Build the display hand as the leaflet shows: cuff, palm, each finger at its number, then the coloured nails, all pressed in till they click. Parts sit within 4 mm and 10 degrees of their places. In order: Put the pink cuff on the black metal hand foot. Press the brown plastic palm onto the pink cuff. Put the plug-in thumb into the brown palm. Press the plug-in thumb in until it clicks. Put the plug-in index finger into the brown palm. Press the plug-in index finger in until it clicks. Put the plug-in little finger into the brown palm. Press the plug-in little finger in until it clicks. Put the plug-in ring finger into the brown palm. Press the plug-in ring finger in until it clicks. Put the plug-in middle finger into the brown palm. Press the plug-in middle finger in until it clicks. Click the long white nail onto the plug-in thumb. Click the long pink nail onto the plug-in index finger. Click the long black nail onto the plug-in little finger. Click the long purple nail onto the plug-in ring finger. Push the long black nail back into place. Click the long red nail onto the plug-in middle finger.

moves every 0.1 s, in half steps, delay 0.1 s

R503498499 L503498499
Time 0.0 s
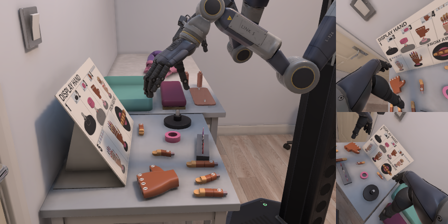C523 R521556523500600500409500459096t515488623i521606624m504606625r487607622l472604602e578564571 L498567443500600500591500541096t515512623i521394624m504394625r487393622l472396602e589558446

B500502497
B499508488
R504500500 B499516476
B499523465
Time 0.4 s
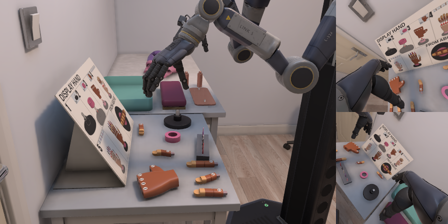C523 R523556525500600500407500463096t515488623i521606624m504606625r487607622l472604602e582564570 L497567445500600500593500537096t515512623i521394624m504394625r487393622l472396602e588558444

B498530455
B498537446
B499542438
B499546432
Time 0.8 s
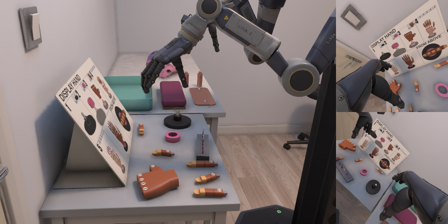C523 R535556526500600500402500478096t515488623i521606624m504606625r487607622l472604602e600564562 L497567452500600500598500522096t515512623i521394624m504394625r487393622l472396602e585558437

B499548427
B499550424
B499551424
B498551425
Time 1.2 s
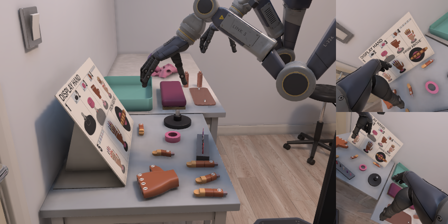C523 R551556527500600500400500501096t515488623i521606624m504606625r487607622l472604602e622564546 L497567463500600500600500499096t515512623i521394624m504394625r487393622l472396602e580558428

B499549427
B499545432
B499541438
B498536446
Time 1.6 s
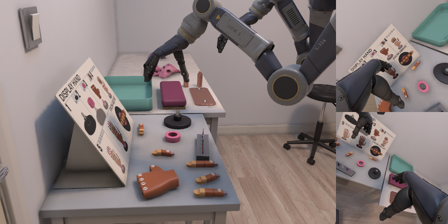C523 R565556523500600500403500522096t515488623i521606624m504606625r487607622l472604602e639564527 L499567472500600500598500478096t515512623i521394624m504394625r487393622l472396602e573558421

B498530455
B499523466
B499515477
B499507488
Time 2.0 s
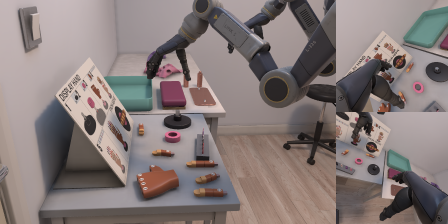C523 R573556519500600500406500533096t515488623i521606624m504606625r487607622l472604602e647564516 L501567476500600500595500467096t515512623i521394624m504394625r487393622l472396602e569558417

L503500503
hold
hold
hold
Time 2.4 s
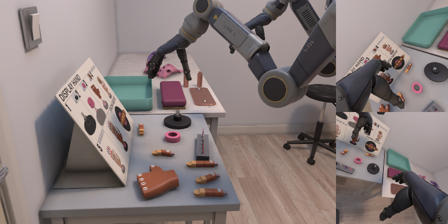C523 R573556520500600500406500533096t515488623i521606624m504606625r487607622l472604602e647564516 L501567478500600500594500467096t515512623i521394624m504394625r487393622l472396602e569558417

hold
R501500496 L501500496
R501510498e499510502 L501508498e500510500
R503524499e499524504 L503524499e499524502
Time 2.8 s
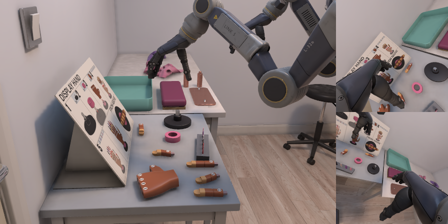C523 R573557520500600500406500533096t515488623i521606624m504606625r487607622l472604602e647565515 L501568477500600500594500467096t515512623i521394624m504394625r487393622l472396602e569558417

R503538499e501538498 L503538499e500538500
R501550498e503548480 L501548498e501542496
R501548496e503546482 L501548498e501542498
R503542497e500542494 L501542496e500540500
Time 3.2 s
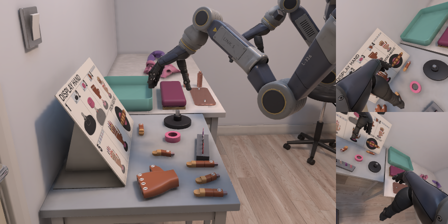C523 R573567520500600500406500534096t515488623i521606624m504606625r487607622l472604602e648574512 L501578477500600500594500467096t515512623i521394624m504394625r487393622l472396602e569567417

R503538497e499540502 L501538496e500540500
R501540498e499540502 L501538498e500540500
R501538498e499538504 L501538498e500540500
R503534499e497536514 L503534499e497538501
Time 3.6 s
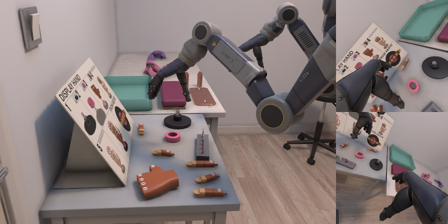C523 R573576520500600500406500533096t515488623i521606624m504606625r487607622l472604602e648583512 L501587477500600500594500467096t515512623i521394624m504394625r487393622l472396602e569576417

R503522499e493526530 L503522499e494532504
L501506498
hold
R501498496
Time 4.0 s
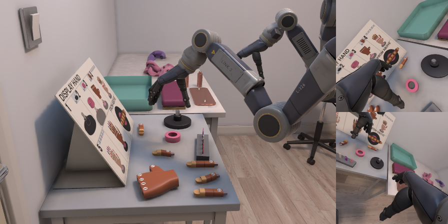C523 R573579520500600500406500533096t515488623i521606624m504606625r487607622l472604602e647587516 L501590477500600500594500467096t515512623i521394624m504394625r487393622l472396602e568581417

hold
hold
hold
Li501500500r500505501
Lm501500500r500528499l501515506
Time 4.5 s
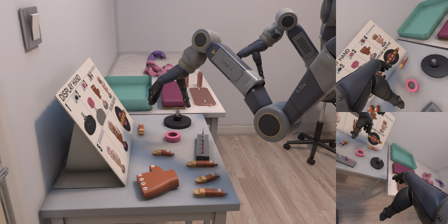C523 R573579520500600500406500533096t515488623i521606624m504606625r487607622l472604602e647587516 L501590477500600500594500467096t515512623i521394624m504394625r487393622l472396602e568580417

Li502500500m502500500r501560478l505546502
Lr502559452l507564478
Lr504536447l506548454
Ll503521458
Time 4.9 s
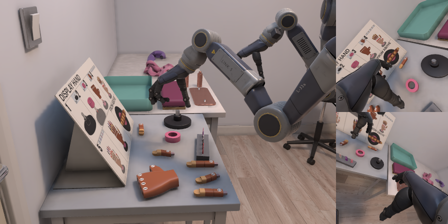C523 R573579520500600500406500533096t515488623i521606624m504606625r487607622l472604602e647587516 L501590477500600500594500467096t515512623i523394624m506394625r490460579l478460584e568580417

Ll500500478
Lr500499497l500499493
L503508499t500494501i501510501m500507500r500500499l501499497
L507532505500502500500t500488501i501515501m500512500l501500498
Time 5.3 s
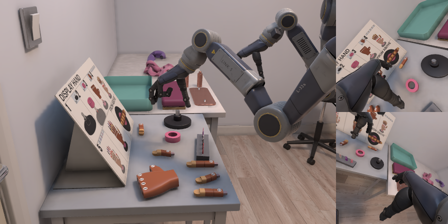C523 R573579520500600500406500533096t515488623i521606624m504606625r487607622l472604602e647587515 L501591477500600500594500467096t515511623i523397625m506395625r490460566l478461561e569581417

L508560512500508500500t500488501i500514501m500512500
L510584514500512500500t500492500i500504500m500511500
L510590514502514501500t500495500i500502500m500505500
L509580510502514501500t500496500m500501500
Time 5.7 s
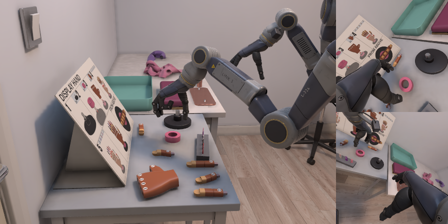C523 R573579520500600500406500533096t515488623i521606624m504606625r487607622l472604602e647587516 L503607481500600500591500459074t515499624i524409626m506409625r490460566l479461560e573584413

L505556504502510501500t500484500i499509500m500506499r500499498l500500498
L502526501t500496500i500501500m500502500r500499500l500500499
L501506498500502500500t500501500m500501500
Lt500507500r500500501l500500501
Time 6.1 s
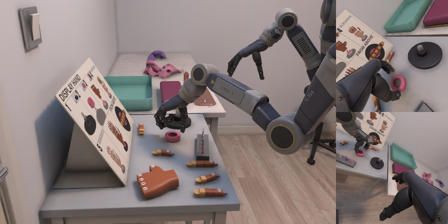C523 R573579520500600500406500533096t515488623i521606624m504606625r487607622l472604602e647587516 L504615481500600500589500455064t515491624i524412626m506412625r490459566l479461559e575585411

hold
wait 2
L503496499
hold
hold
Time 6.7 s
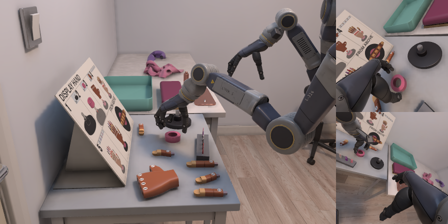C523 R573579520500600500406500533096t515488623i521606624m504606625r487607622l472604602e647587515 L504615481500600500589500455069t515495624i524411626m506411625r490459566l478461560e575585411

L501498496
hold
hold
L501506498
L501514498
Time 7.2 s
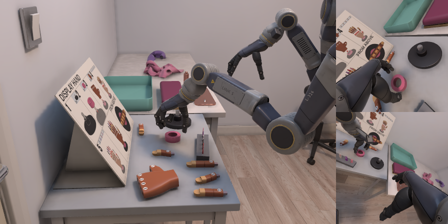C523 R573579520500600500406500533096t515488623i521606624m504606625r487607622l472604602e647587515 L504615481500600500589500455069t515495624i524411626m506411625r490459566l478461560e575586411

L501522498
L499526497501500503500
L501524498
L501520498
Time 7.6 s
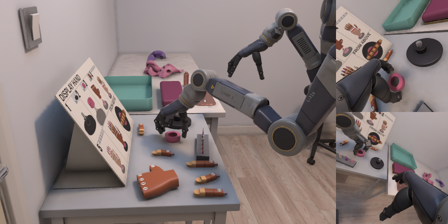C523 R573579520500600500406500533096t515488623i521606624m504606625r487607622l472604602e647587515 L503621481500600500589500455069t515495624i524411626m506411625r490459566l478461560e576586410

L501514498
L501510498
L503504499
hold
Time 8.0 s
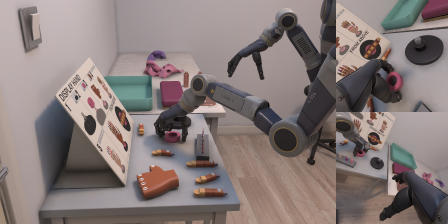C523 R573579520500600500406500533096t515488623i521606624m504606625r487607622l472604602e647587515 L503623481500600500589500455069t515495624i524411626m506411625r490459566l478461560e577587410

hold
L501500498
Lt500498500i500502500m500503500
Lt500495500i500504500m500505500
Li500504500
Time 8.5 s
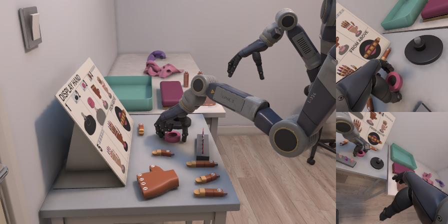C523 R573579520500600500406500533096t515488623i521606624m504606625r487607622l472604602e647587515 L503623481499600500589501455068t515495624i524412626m506412625r490459566l478461560e577587410

Lt500495500i500504500m500505500
Lt500496500i500505500m500505500
Lt500496500m500505500
L501498498t500496500i500505500m501505500
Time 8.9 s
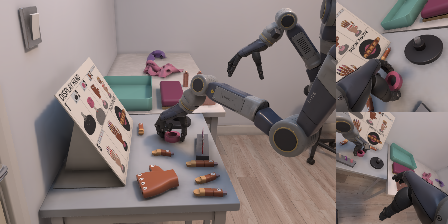C523 R573579520500600500406500533096t515488623i521606624m504606625r487607622l472604602e647587515 L503623481499600500589501455056t515489624i524418626m506419625r490459566l478461560e577587410

Lt500496500i500505500m501505500
Lt500501500i500505500m501500500
Li500502500m500499500
Lt500494499m499503499l501500499
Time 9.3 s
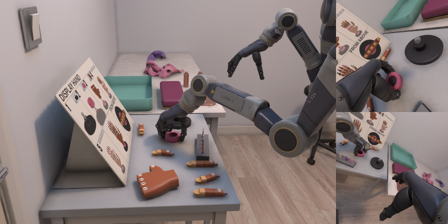C523 R573579520500600500406500533096t515488623i521606624m504606625r487607622l472604602e647587515 L503623481499600500589501455052t515489625i524422626m507421625r490459566l478461560e577587410

Lt501485498i499504499m499507498r500500497l501500497
Lt501480497i499508499m500509498
L501494498t501483498r500500497
L503490499t501482498i499510499m500510499r500500497l501500497
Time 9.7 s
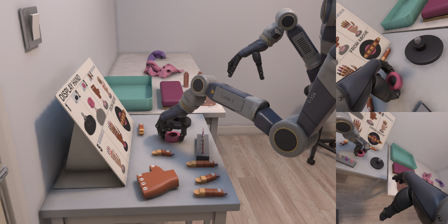C523 R573579520500600500406500533096t515488623i521606624m504606625r487607622l472604602e647587515 L503623481499600500589501455048t515486624i524422625m506422625r490460563l479461557e577587410

L503476510
L504462523m500510498r500500497
L509452544r500500497l500500498
L512450564
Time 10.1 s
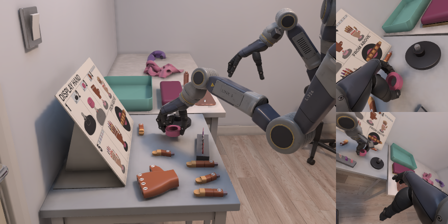C523 R573579520500600500406500533096t515488623i521606624m504606625r487607622l472604602e647587515 L504616487499600500589501455048t515486624i524423626m506423625r490460560l479461554e574584414

L513450580
L514456588t500481497i499508499r500499498l500499498
L515468587
L515482580
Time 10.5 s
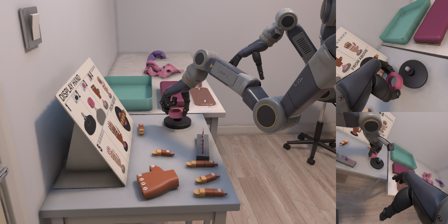C523 R573579520500600500406500533096t515488623i521606624m504606625r487607622l472604602e647587515 L507607506500600500589500455048t515486624i524423626m506423625r491459558l479460552e569576427

L512494560r499499499l500499499
L508502537
L504504517
Lr500499499l500499500
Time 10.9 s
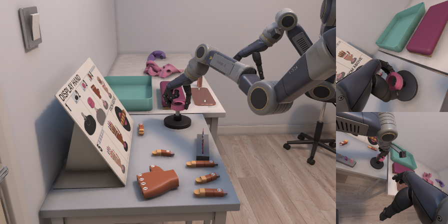C523 R573579520500600500406500533096t515488623i521606624m504606625r487607622l472604602e647587515 L509607515500600500589500455048t515486624i524423626m506423625r490458557l478459551e568570434

hold
hold
L499502497
L497508497
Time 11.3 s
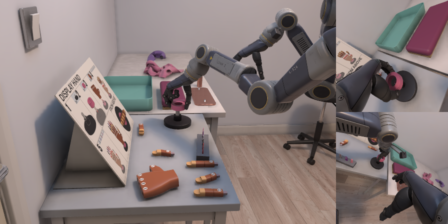C523 R573579520500600500406500533096t515488623i521606624m504606625r487607622l472604602e647587515 L509608515499600500589501455048t515486624i524423626m506423625r490458556l478458551e568570434

L497516497
L499522497
L501526498
L501528498
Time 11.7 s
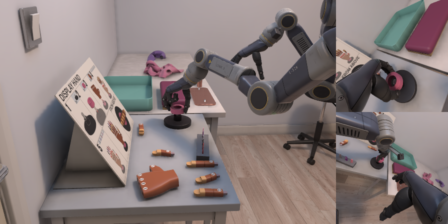C523 R573579520500600500406500533096t515488623i521606624m504606625r487607622l472604602e647587515 L508612516500600500589500455048t515486624i524423626m506423625r490458556l478458551e568571433

L501526496
L503522497
L503518497
L501514498
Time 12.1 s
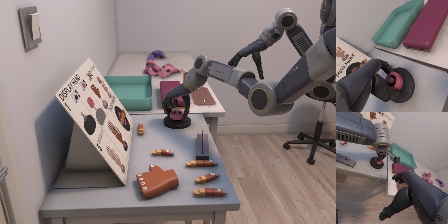C523 R573579520500600500406500533096t515488623i521606624m504606625r487607622l472604602e647587515 L508618515499600500589501455048t515486624i524423626m506423625r490458556l478458551e568571433

L501510498
L501504498
hold
hold
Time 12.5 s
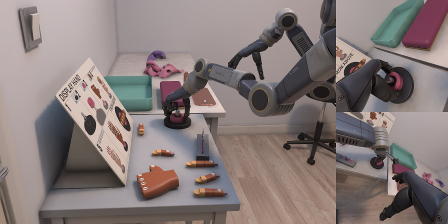C523 R573579520500600500406500533096t515488623i521606624m504606625r487607622l472604602e647587515 L508619515499600500589501455048t515486624i524423626m506423625r490458556l478458551e568571433

hold
hold
L501500496
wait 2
R496492511501498503500 Lt501491499i500504499m500505499
R490486528502494505500 Lt499500500i500501500m500501500
R484482543503486510500 Lt500502500i500498500m500499500
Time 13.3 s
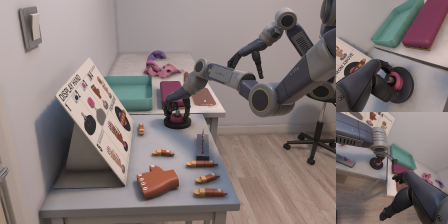C523 R572578523498600500405498531096t515488623i521606624m504606625r487607622l472604602e647586518 L508620515499600500589501455049t515487624i524422625m507422625r490458556l478458551e568571433

R481480551503480516500 Lt500503500i500497500m500497500
R480478552503476520500 L503494499t500503500i500496500m500496500
R484480548503476520500 L501484496t500507500i500492500m500491500r500501502l500501501
R490486533503480516500 L498468489t500514500i500485500m500484500r500503503l500500503
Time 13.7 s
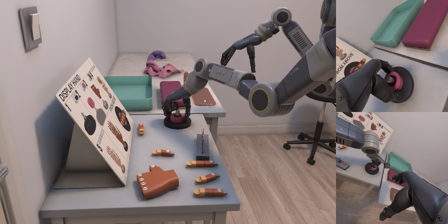C523 R568574534487599501402487517096t515488623i521606624m504606625r487607622l472604602e650584521 L509619515500600500589500455056t515490624i524419626m507419625r490458556l478458551e568571433

R493490519505486510500 L496460475t500519499i499482500m500479500r500502506l500501503
R497494507502494505500 L491462450500502500500r500501504l501502506
L484468423500504500500i500491499r500500503
L480478405501508496500t500502500r500500502l500500503
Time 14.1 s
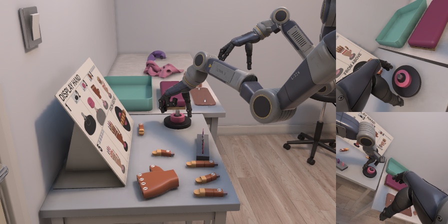C523 R566572538480598501402480508096t515488623i521606624m504606625r487607622l472604602e651583521 L506610505499600500589501454096t515510624i523399625m507397626r490460562l479461557e569576426

L478486398502514494500r500500502l500500502
L477492395504520495500r500500502
L478494394505524493500r500500502
L478496394505526491500r500500502l501500501
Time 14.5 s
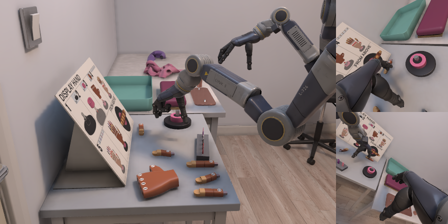C523 R566572538480598501402480508096t515488623i521606624m504606625r487607622l472604602e651584521 L501608482504600503581499442096t515510624i524397625m507397625r490460564l478461559e571583412

L478496394505526491500
L478498394505526493500
L477500395505526493500
L477502395505526491500
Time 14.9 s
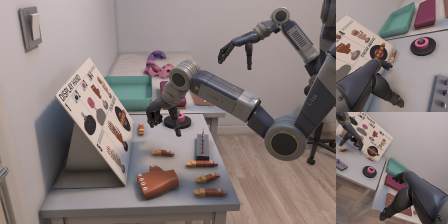C523 R566572538480598501402480508096t515488623i521606624m504606625r487607622l472604602e651584521 L496608460510599506568497427096t515510624i524397625m507397625r490460566l479461560e570585404

L478502394505528491500
L477502395505528493500
L477502395505526493500
L477506395503526491500
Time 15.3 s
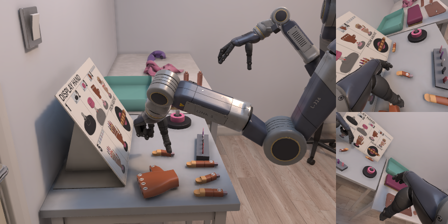C523 R566572538480598501402480508096t515488623i521606624m504606625r487607622l472604602e651584521 L490609437517598507551497414096t515510624i524397625m507397625r490460566l479461560e564583398

L477508395503526491500
L480510401505524493500
L482510412504522495500
L488508436501516496500
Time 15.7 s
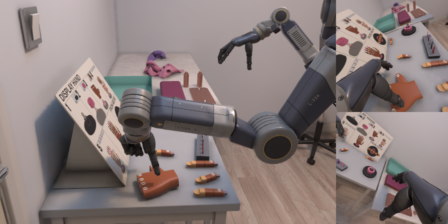C523 R566572538480598501402480508096t515488623i521606624m504606625r487607622l472604602e651584521 L485611415524597507534498406096t515510624i524397625m507397625r490460566l479461560e553577390

L493508461501510496500
L498504482
hold
hold
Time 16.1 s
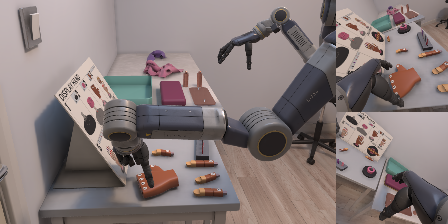C523 R566572538481598501402480508096t515488623i521606624m504606625r487607622l472604602e651584521 L484612410526596506530498405096t515510624i524397625m507397625r490460566l479461560e550574388

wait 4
R503498499 L502500501
hold
hold
R503500499
hold
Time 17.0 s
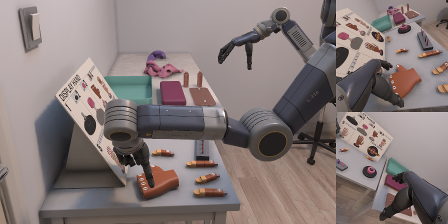C523 R566572538481598501402480508096t515488623i521606624m504606625r487607622l472604602e651584521 L484612410526596506530498405096t515510624i524397625m507397625r490460566l479461560e550574388

L500502500
L500512500499502502500
L503522499
L503530499
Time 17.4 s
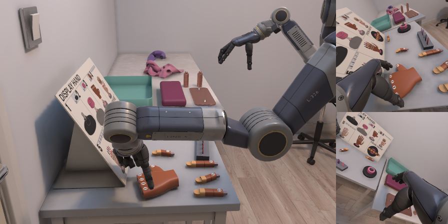C523 R566572538481598501402480508096t515488623i521606624m504606625r487607622l472604602e651584521 L484615410526597506529498404096t515510624i524397625m507397625r490460566l479461560e550574388

L501532498
L501526498
L503518499
L503514499
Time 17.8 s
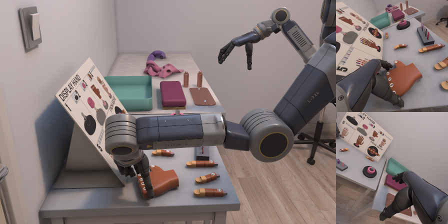C523 R566572538481598501402481508096t515488623i521606624m504606625r487607622l472604602e651584521 L484621410526597506529498404096t515510624i524397625m507397625r490460566l479461560e551575388

L502508501
hold
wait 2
Lt500494501i500507501m500505500
hold
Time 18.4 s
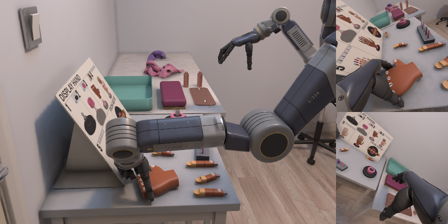C523 R566572538481598501402480508096t515488623i521606624m504606625r487607622l472604602e651584521 L484622410526597506529498404096t515510624i524397625m507397625r490460566l479461560e551575388

Lt500494500i500506500
Lt500496500i500504500m500505500
Lt500502500i500498500m500505500
Li500498500m500505500
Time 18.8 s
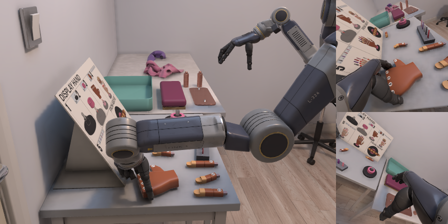C523 R566572538481598501402480508096t515488623i521606624m504606625r487607622l472604602e651584521 L484622410525597505529498404086t515504624i524403625m507402625r490460566l479461560e551575388

Lt500490501i500504500m500502500
Lt501471501i499514501m500509500r500499498l500500498
Lt502456497i499521501m500516499r500500497
Lt502456496i498522501m499521498l500500497
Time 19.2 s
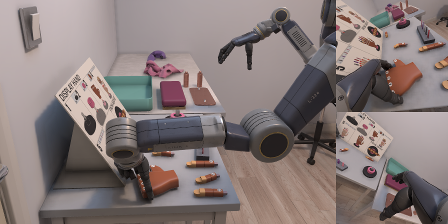C523 R566572538481598501402480508096t515488623i521606624m504606625r487607622l472604602e651584521 L484622410525597505529498404082t515501625i524404625m507404625r490460565l479461559e551575388

L503496499t502458496i498523501m499522498r500500497
L503492499r500500497l501499498
L502482505500500504500l501499498
L505466515498502510500r500500497l501499498
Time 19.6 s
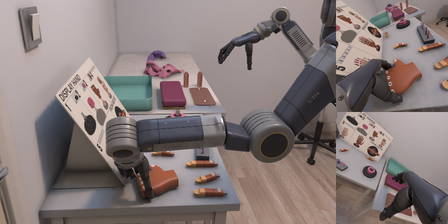C523 R566572538481598501402481508096t515488623i521606624m504606625r487607622l472604602e651584521 L484621410525597505529498404081t515500625i523404625m506404625r490460561l479460556e552575388

L513450528496502518500
L519440546495504526500r500499497l500500498
L524438560494504532500
L525442569496504535500l500500498
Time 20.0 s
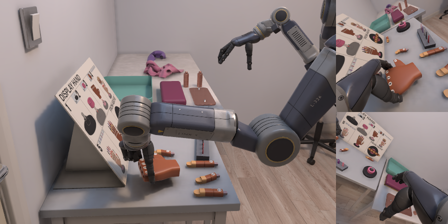C523 R566572538481598501402481508096t515488623i521606624m504606625r487607622l472604602e651584521 L486612416512599503528499404081t515500625i523404625m506404625r490460559l479459554e557580390

L525448576496506535500
L526454578493506536500t501459496m500522498r499499499l500499498
L528460579493504536500
L529464581496504535500
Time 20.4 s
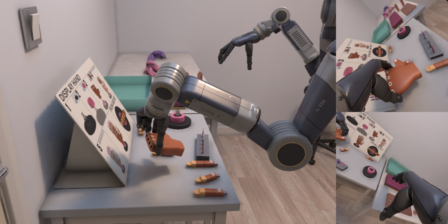C523 R566572538481598501402481508096t515488623i521606624m504606625r487607622l472604602e651584521 L491600435481598497524502403081t515500625i523404625m506404625r490459557l479459552e570586396

L529466583496504535500r500499499
L529470583493506536500
L529476583493506536500
L528478585495504537500
